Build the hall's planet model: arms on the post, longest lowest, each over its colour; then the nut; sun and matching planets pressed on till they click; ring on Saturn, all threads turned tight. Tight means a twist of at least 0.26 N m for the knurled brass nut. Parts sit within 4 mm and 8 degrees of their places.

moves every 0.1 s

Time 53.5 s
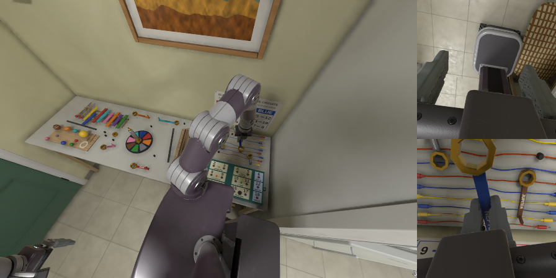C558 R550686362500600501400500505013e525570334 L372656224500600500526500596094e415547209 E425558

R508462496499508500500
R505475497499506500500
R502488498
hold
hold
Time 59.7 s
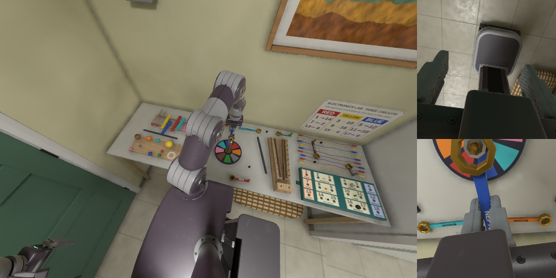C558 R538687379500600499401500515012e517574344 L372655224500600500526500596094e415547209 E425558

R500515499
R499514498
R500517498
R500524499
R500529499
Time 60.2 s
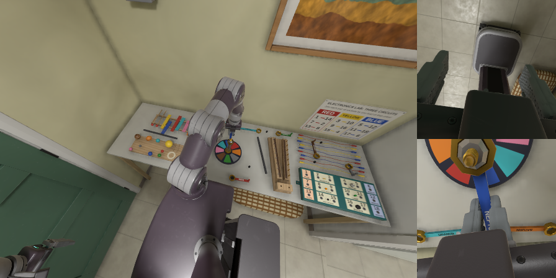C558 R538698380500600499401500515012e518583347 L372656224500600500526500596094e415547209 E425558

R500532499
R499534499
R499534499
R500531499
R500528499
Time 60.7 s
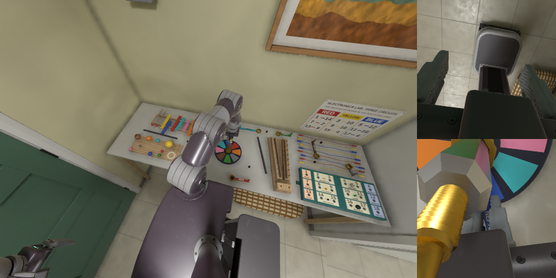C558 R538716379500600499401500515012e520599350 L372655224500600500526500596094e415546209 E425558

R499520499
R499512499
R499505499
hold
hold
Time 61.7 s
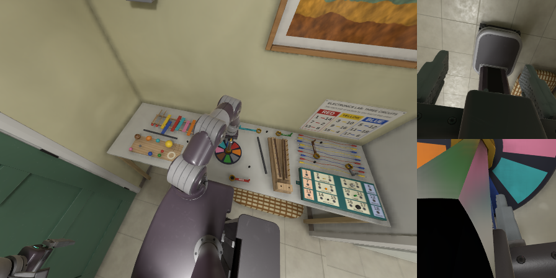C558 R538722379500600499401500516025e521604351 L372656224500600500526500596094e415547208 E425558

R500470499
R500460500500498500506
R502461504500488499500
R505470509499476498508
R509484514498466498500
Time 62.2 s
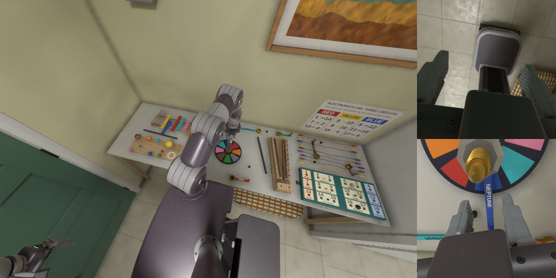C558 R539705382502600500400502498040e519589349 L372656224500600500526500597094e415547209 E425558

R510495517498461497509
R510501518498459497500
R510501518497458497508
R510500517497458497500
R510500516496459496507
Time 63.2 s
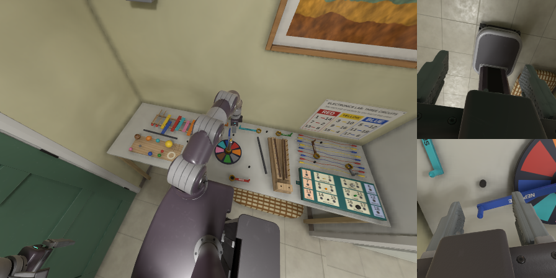C558 R549705398514599497477500403064e517601354 L372655224500600500526500596094e415547208 E425558

R501499499500497500503
hold
hold
hold
hold
B497498500
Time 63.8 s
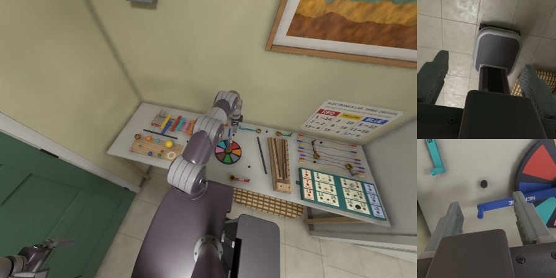C558 R549705398514599497479500402067e517602354 L372656224500600500526500596094e415547208 E425558

B489493500
B476486500
B464478501
B456473501
R504501501 B452470501
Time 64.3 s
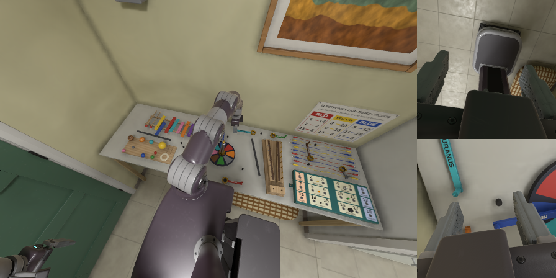C558 R550705399514599497479500402067e519602355 L373656224500600500526500596094e417546209 E425558

B452471501
B457474501
B466479500
B478486500
hold
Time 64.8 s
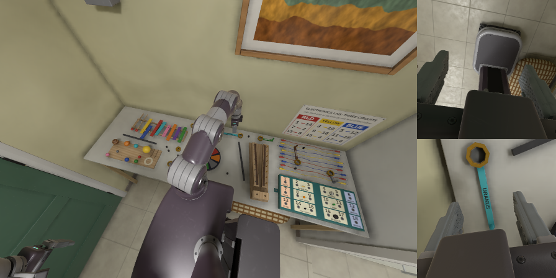C558 R548705398513599497479500402067e516601354 L371655224499600500526500596094e414547208 E425558

hold
hold
hold
hold
hold
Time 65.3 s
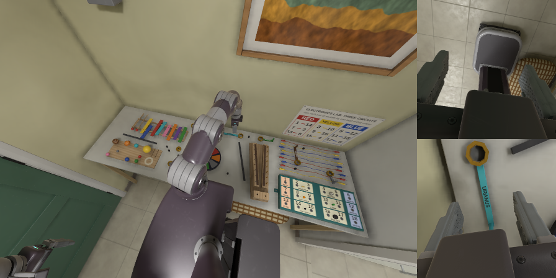C558 R549705399514599497479500402067e518602355 L372656224500600500526500597094e416547209 E425558

hold
hold
hold
hold
R499509500500500500487
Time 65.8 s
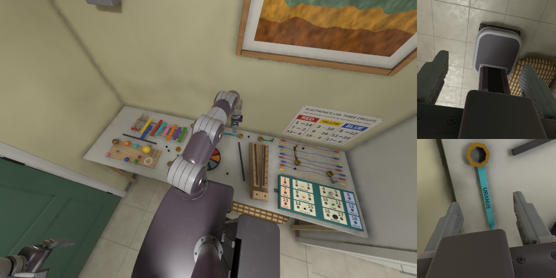C558 R549705398514599497479500402067e518602354 L372656224500600500526500597094e415547209 E425558

R498521501500500500464
R495533503
R494540504500500500495
R496539502
R498532500
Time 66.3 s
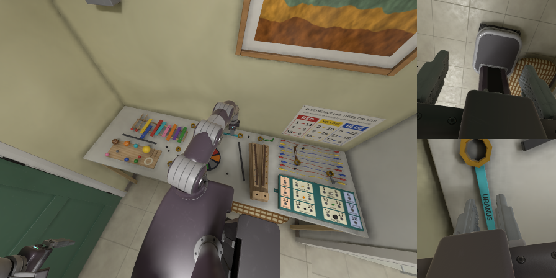C558 R547722400513599496479499402026e516620355 L372655224500600500526500596094e415547208 E425558

R499523500
R500515499
R500507499
hold
hold
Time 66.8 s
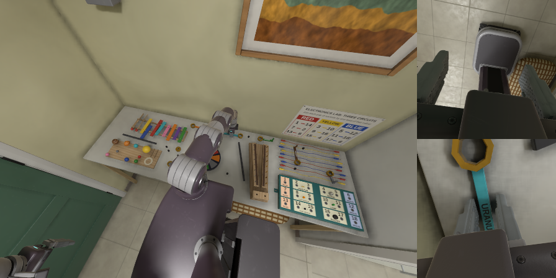C558 R547730400513599497479500402026e515629354 L372656224500600500526500596094e415547208 E425558

hold
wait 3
R501498498
hold
R500499499
hold
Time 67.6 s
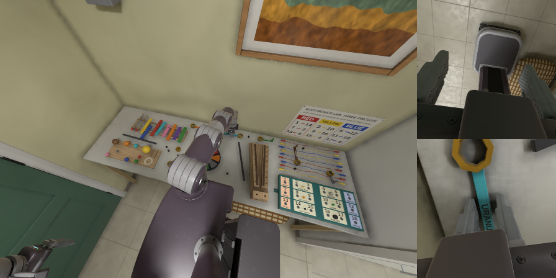C558 R547730400513599497479500402026e515629354 L372656224500600500526500596094e415547209 E425558

hold
R500501499
R500503498500501500474
R500503498
R500503498500500500500
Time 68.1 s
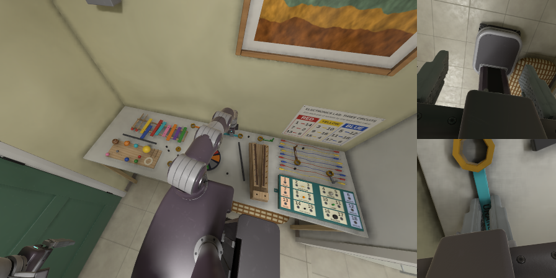C558 R547730401513599497479500402013e516630354 L372656224500600500526500597094e415547209 E425558

hold
hold
hold
R500501499
R500494499
R500483499
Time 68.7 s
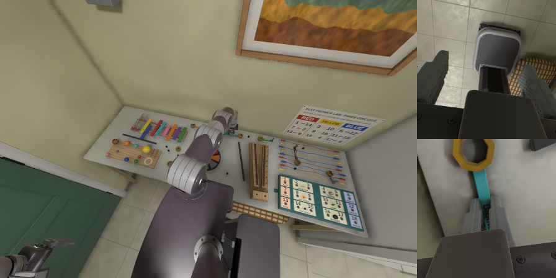C558 R547729400513599497479500402012e515629354 L372655224500600500526500596094e415546208 E425558

R499467498501501500500
R495458493500503500500
R486455485500508500500
R477457476499513500500
R470458470499517501500
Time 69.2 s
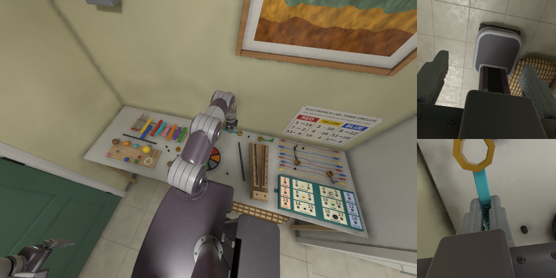C558 R539708393513599496465501406012e514601355 L372655224500600500526500597094e415547208 E425558

R467459467499519501500
R466459466499520501500
R466460465499520501500
R466460464499520500500
R466460465498519500500
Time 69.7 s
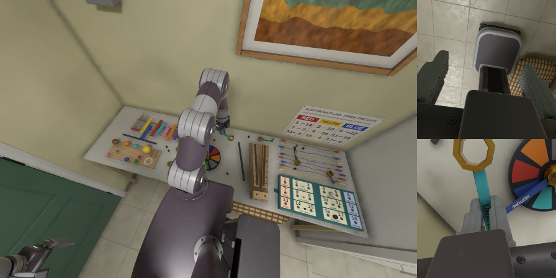C558 R521687375510599492434501425012e504573347 L372656224500600500526500597094e415547209 E425558

R469464469498517501500
R473469473498515501500
R480477480499511500500
R487485486499508500500
R494492493
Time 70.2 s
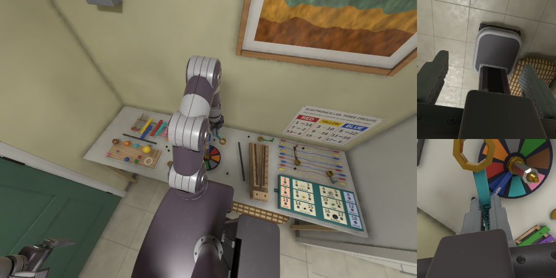C558 R510675365508599489419500441012e497559338 L372656225500600500526500596094e415547209 E425558

hold
hold
hold
R490500498
R478501498
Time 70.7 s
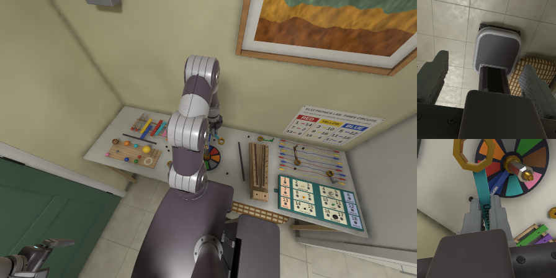C558 R508675364508599489419500441012e495558337 L372655224500600500526500596094e415547209 E425558

R464503500
R455506500499500500500
R457509499
R466513499
R481520499500500500500
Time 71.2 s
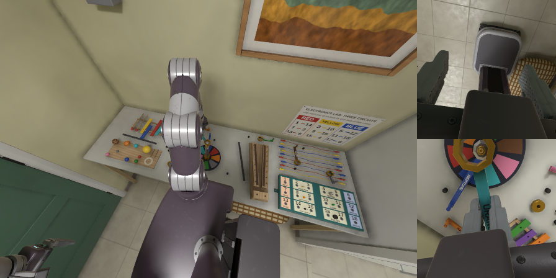C558 R489679365509599488419500441012e483561341 L372656224500600500526500596094e416547209 E425558

R494527499
R500525499
R501518499
R501514498
R501515498
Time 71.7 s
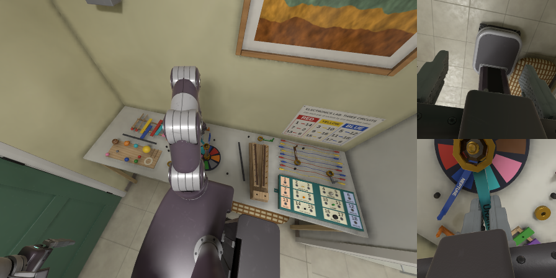C558 R487691365509599487419500441012e482570346 L372656224500600500526500596094e415547209 E425558

R500522499
R499531500
R500534500
R500535500
R499533500
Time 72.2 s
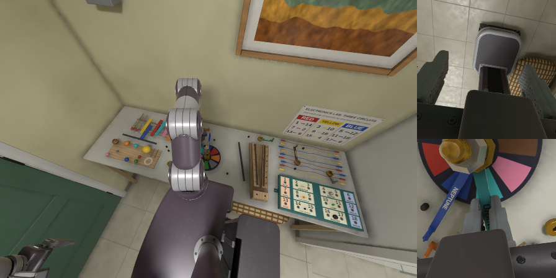C558 R487708365509599487419499441012e482585352 L372656224500600500526500596094e415547209 E425558

R499530499
R500522499
R500513499
hold
R500500499
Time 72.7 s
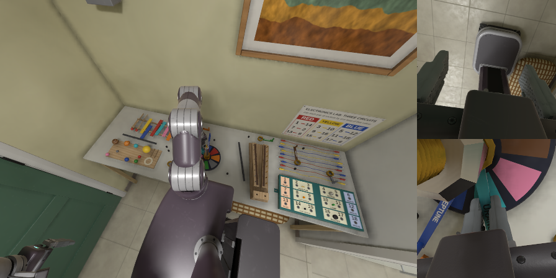C558 R487719365509599488419500441012e482595355 L372656224500600500526500596094e415547209 E425558

hold
hold
R500498499500500500513
hold
R500499499
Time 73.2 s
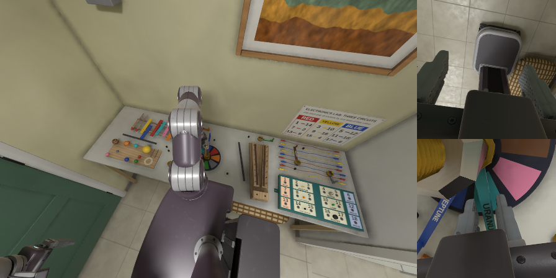C558 R487719365509599488419500441025e482594355 L372656224500600500526500596094e415547209 E425558

hold
R500497499
R500489499
R501479499
R500466500
R499458502500499501504
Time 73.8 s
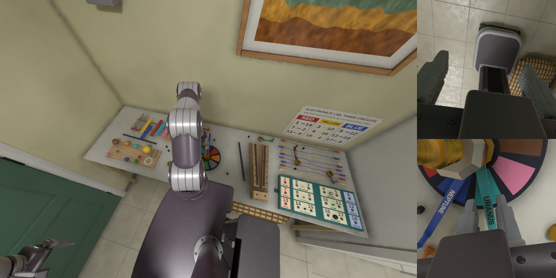C558 R487712365509599488419500441025e482587353 L372656224500600500526500596094e415547208 E425558

R494464512501496502500
R489476523501493503513
R483491538502488505500
R478501549503485507509
R475505555504483508500
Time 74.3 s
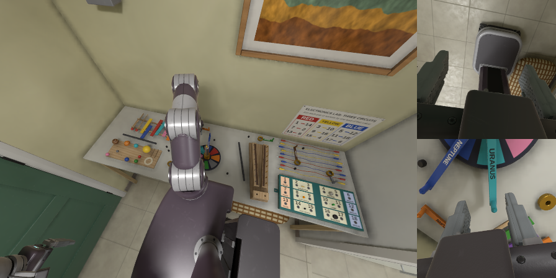C558 R480700381503600492431497428047e479582354 L372656224500600500526500596094e415547209 E425558

R474506557505482508509
R473506557506482508500
R473505556507482508507
R476505552507483507500
R480504546506486506500
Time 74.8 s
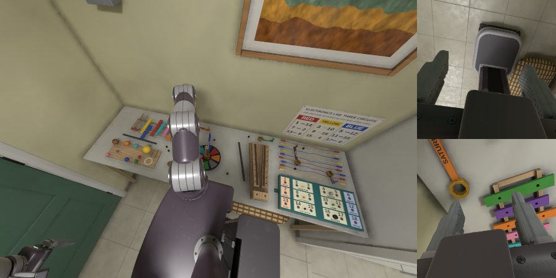C558 R466704412492600500458497409063e476599361 L372656224500600500526500596094e415546208 E425558

R485503534505490504500
R490502521504493503500
R496500510
R499499503502499501503
hold
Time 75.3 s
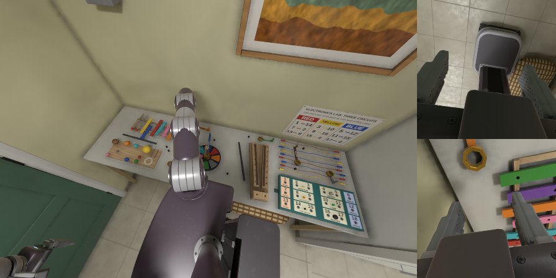C558 R462705423487599504469499405065e475610363 L372656224500600500526500596094e415546208 E425558

hold
hold
hold
R507504497500500500492
R515511496500501500476
R525520494
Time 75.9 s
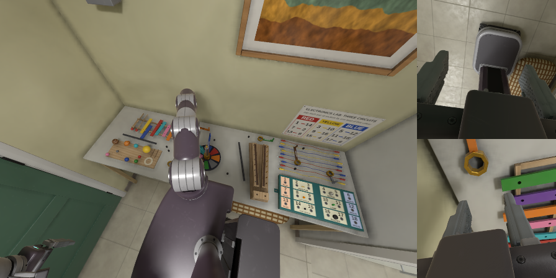C558 R465708422487599504468500405042e476612363 L372656224500600500526500596094e416547208 E425558

R532527493500501500485
R535530493
R532531493
R521528494
R510524496
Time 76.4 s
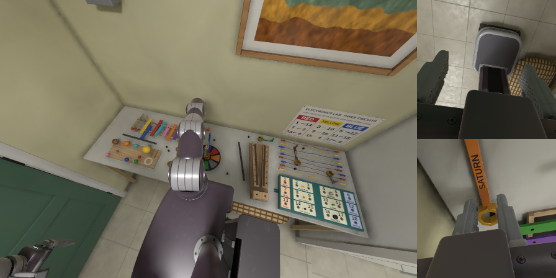C558 R479724419487599504468499405027e485625362 L372656224500600500526500596094e415547208 E425558

R503518499
R501513499
R500506499
hold
hold
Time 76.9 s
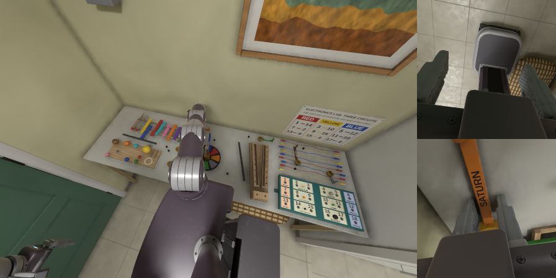C558 R480730419487599504468500405027e485633360 L372656224500600500526500596094e415547208 E425558

hold
hold
R501498499501500500473
hold
hold
hold
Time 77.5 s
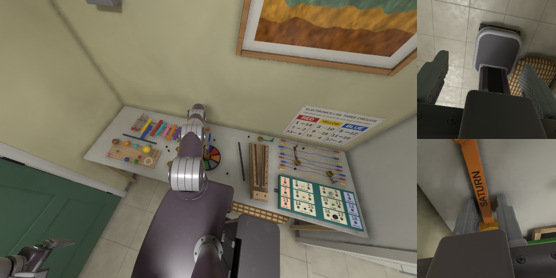C558 R480730419487599505468500405027e485632360 L372656224500600500526500596094e415547208 E425558

hold
hold
hold
hold
R500497499
R500489499
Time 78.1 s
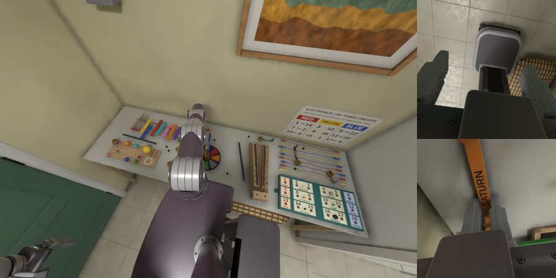C558 R480729419487599505468500405013e485632360 L372656224500600500526500596094e415547208 E425558

R500477498
R497465495
R491458491
R477460482499498500500
R463466472499497500500
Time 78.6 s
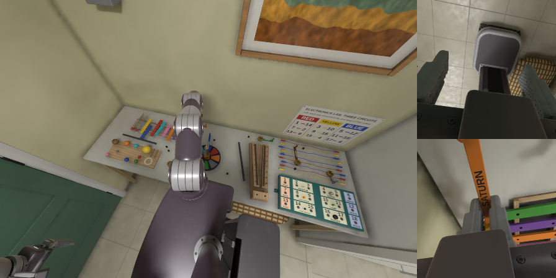C558 R475713415487599505468501405013e482609362 L372656224500600500526500596094e415547208 E425558

R455470466499497500500
R453471464499497501500
R452472463499496501500
R452472462499496501500
R452472462499497501500
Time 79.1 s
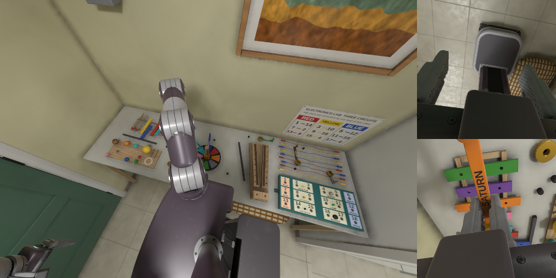C558 R448697395487599504475501403012e467586354 L372656224500600500526500596094e415547208 E425558

R452473462499497500500
R451473463499496500500
R451472462499496501500
R451472462499496501500
R453473463499496501500
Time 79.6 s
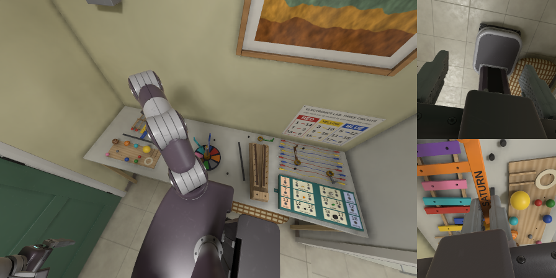C558 R422683377487599503481501402012e452571341 L372656224500600500526500596094e416546209 E425558

R456474466499497501500
R461477469499497501500
R471483477
R481489485
R491494492
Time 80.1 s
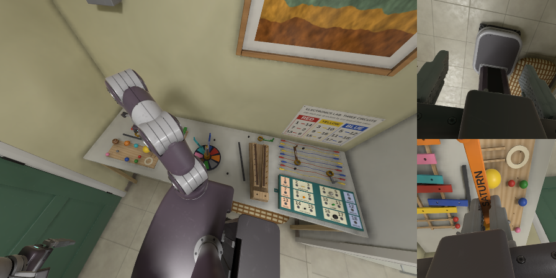C558 R406675365487599502484500401012e443565331 L373656224500600500526500596094e416546209 E425558

hold
hold
hold
B498500500
B491500500
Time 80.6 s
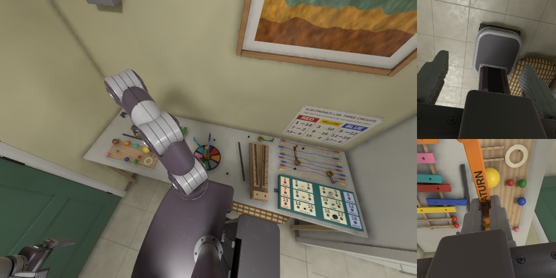C558 R406675365486599502484500401012e443565330 L373656224500600500526500596094e416546209 E425558

B480500500
B469501500
B460501500
B452501500
B445500500
